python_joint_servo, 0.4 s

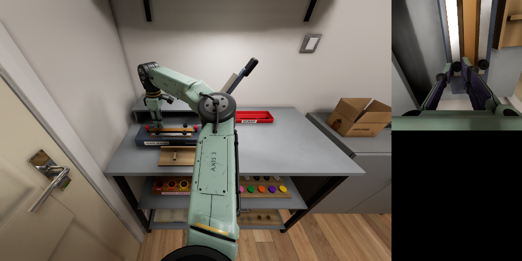R joints 15 110 -97 63 -69 93 142, 830 188 92, 0 0 -100, -100 8 0, 20. Torso joints 618. Base. Head 0 38. Camera 242 1 509, 78 1 -62, 1 -100 0
arm.servo_j([0.262, 1.917, -1.686, 1.103, -1.212, 1.627, 2.486])
arm.gripper.move(0.020)
torso.move(0.618)
base.move(0.000, 0.000, 0.000)
head.move(0.008, 0.671)

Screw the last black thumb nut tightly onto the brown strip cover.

arm.servo_j([0.257, 1.937, -1.719, 1.102, -1.180, 1.610, 2.870])
arm.gripper.move(0.012)
